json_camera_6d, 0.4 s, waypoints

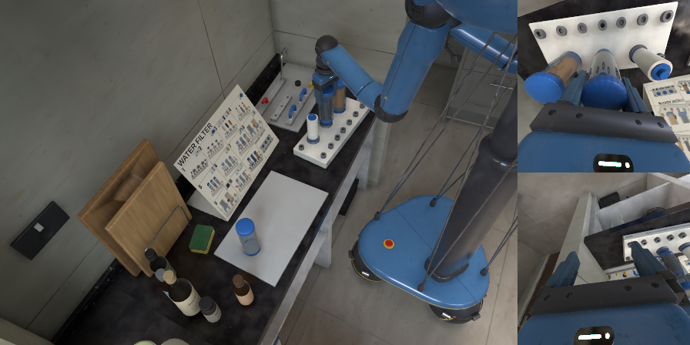R 590 -383 1460, -10 45 89, -61 68 -41, 94. L 256 -289 1497, 13 60 79, -80 53 -28, 60. Base. Camera 1988, -13 -60 -79
{"right": {"position": [0.590, -0.383, 1.460], "rotation": [0.785, 0.585, -0.205, -0.611, 0.675, -0.412], "gripper": 0.094}, "left": {"position": [0.256, -0.289, 1.497], "rotation": [0.588, 0.596, -0.546, -0.799, 0.534, -0.277], "gripper": 0.060}, "base": [0.000, 0.000, 0.000]}

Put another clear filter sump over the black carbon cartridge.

{"right": {"position": [0.590, -0.383, 1.459], "rotation": [0.784, 0.585, -0.204, -0.611, 0.675, -0.413], "gripper": 0.094}, "left": {"position": [0.260, -0.274, 1.516], "rotation": [0.589, 0.596, -0.545, -0.798, 0.535, -0.277], "gripper": 0.051}, "base": [0.000, 0.000, 0.000]}
